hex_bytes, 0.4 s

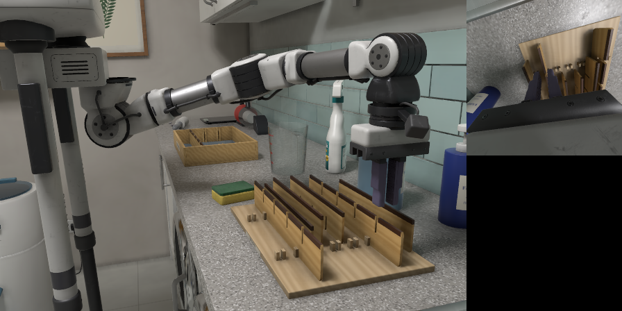R 241 225 585, 0 100 1, -97 0 -24, 14. Base. Camera 1248, -1 24 97, 100 3 0

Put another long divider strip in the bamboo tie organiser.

7F87FB9B7800800800DF1800800800
